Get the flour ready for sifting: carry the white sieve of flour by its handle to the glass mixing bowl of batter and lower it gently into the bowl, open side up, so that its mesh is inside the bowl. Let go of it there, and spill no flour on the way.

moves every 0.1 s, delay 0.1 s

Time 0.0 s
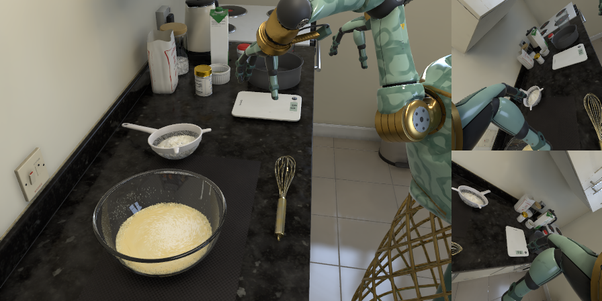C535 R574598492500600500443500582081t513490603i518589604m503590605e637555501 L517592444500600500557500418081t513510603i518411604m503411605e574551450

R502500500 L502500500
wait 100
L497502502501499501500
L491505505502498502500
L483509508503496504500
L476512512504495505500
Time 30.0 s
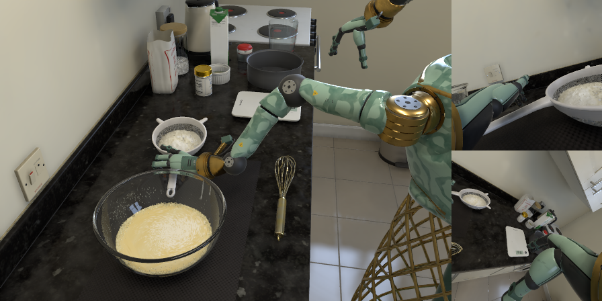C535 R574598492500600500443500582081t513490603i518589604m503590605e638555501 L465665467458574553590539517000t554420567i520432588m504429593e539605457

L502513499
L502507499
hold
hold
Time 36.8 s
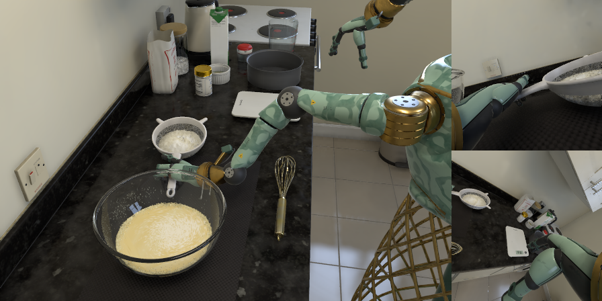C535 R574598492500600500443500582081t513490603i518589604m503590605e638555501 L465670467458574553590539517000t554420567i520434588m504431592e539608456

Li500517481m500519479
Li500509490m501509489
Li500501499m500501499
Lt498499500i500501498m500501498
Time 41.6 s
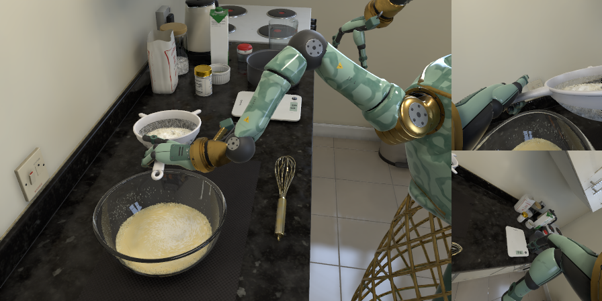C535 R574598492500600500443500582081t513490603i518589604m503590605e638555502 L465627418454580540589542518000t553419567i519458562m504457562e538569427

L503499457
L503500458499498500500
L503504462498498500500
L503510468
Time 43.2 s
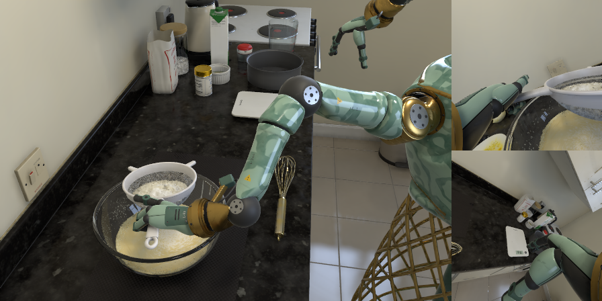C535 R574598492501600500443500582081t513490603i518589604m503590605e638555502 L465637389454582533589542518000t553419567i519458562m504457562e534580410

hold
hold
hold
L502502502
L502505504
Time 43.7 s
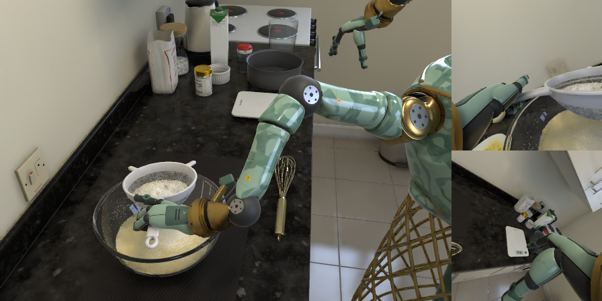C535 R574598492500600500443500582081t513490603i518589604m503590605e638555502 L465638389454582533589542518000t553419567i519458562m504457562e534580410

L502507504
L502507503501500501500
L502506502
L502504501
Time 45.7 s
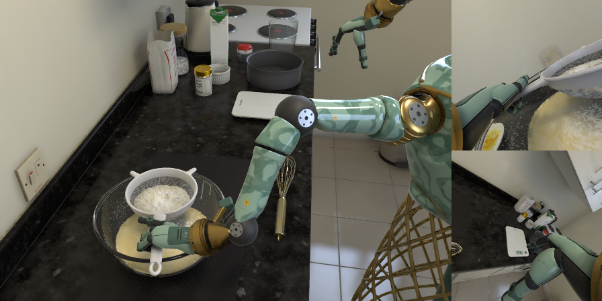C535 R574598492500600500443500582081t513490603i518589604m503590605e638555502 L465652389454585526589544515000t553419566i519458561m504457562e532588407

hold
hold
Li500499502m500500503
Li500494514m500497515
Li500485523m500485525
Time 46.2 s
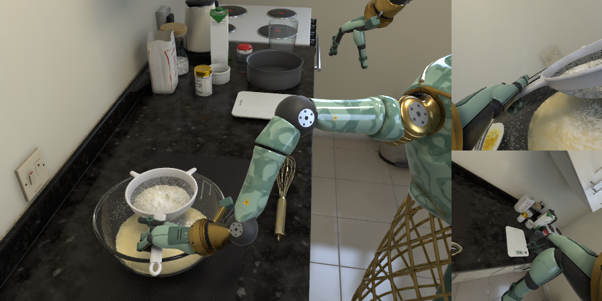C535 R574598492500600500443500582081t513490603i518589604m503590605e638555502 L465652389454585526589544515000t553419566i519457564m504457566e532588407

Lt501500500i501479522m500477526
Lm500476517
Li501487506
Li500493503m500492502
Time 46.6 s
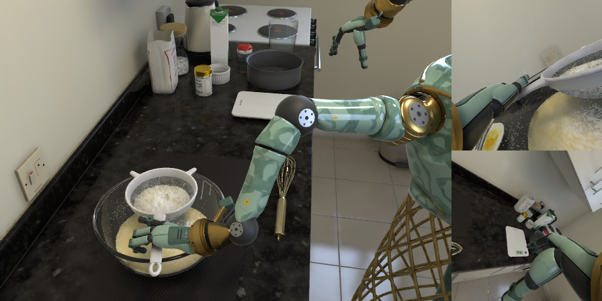C535 R574598492500600500443500582081t513490603i518589604m503590605e638555502 L465652389454585526589544515000t554419567i520436586m504433592e532588407

hold
hold
hold
L502493500
L502485500
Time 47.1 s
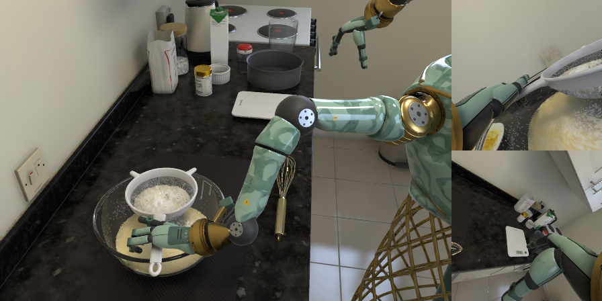C535 R574598492501600500443500582081t513490603i518589604m503590605e638555502 L465652389454585526589544515000t554419567i519433588m504430593e532587408

L503478501
L503473501
L504470500
L507469500
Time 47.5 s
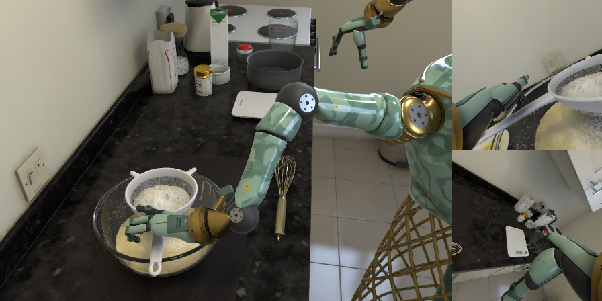C535 R574598492501600500443500582081t513490603i518589604m503590605e638555502 L466642389454585526589544515000t554419567i519433588m504430593e533580412

L515467500
L524466500
L528469501
L528473501
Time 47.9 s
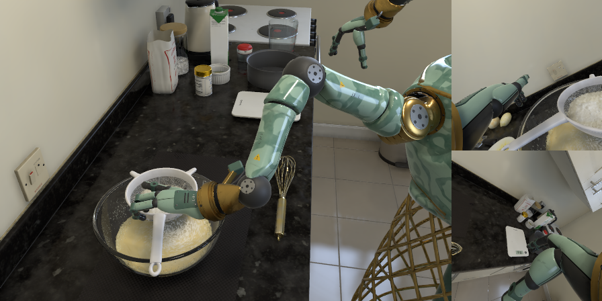C535 R574598492501600500443500582081t513490603i518589604m503590605e638555502 L473627389454585526589544515000t554419567i519433588m504430593e537570418

L522480500
L514488500
L507494500
hold
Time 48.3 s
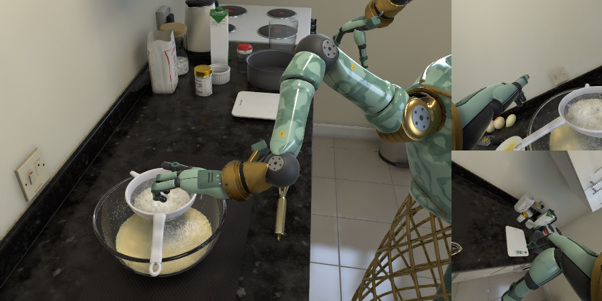C535 R575598492500600500443500582081t513490603i518589604m503590605e638555502 L480619389454585526589544515000t554419567i519433588m504430593e540566421

hold
hold
hold
hold
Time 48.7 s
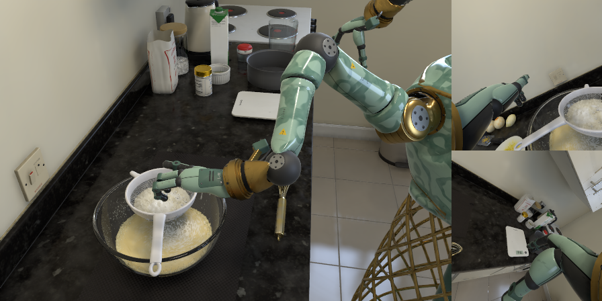C535 R574598492501600500443500582081t513490603i518589604m503590605e638555502 L480619389454585526589544515000t554419567i519433588m504430593e540566421

hold
hold
hold
hold
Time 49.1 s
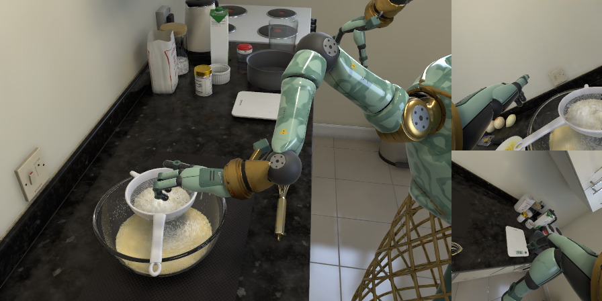C535 R574598492500600500443500582081t513490603i518589604m503590605e638555502 L480619389454585526589544515000t554419567i519433588m504430593e540566421

hold
hold
hold
hold
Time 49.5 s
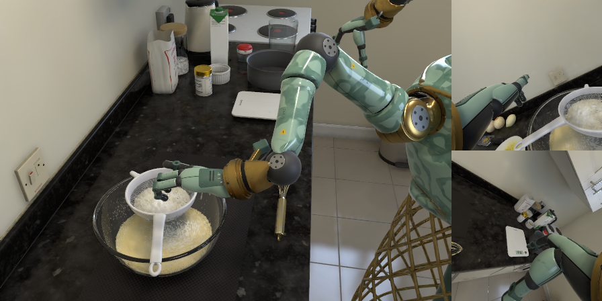C535 R574598492501600500443500582081t513490603i518589604m503590605e638555502 L480619389454585526589544515000t554419567i519433588m504430593e540566421

hold
hold
hold
hold
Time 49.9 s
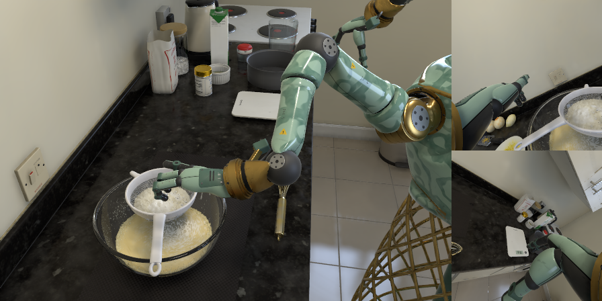C535 R574598492500600500443500582081t513490603i518589604m503590605e638555502 L480619389454585526589544515000t554419567i519433588m504430593e540566421

done
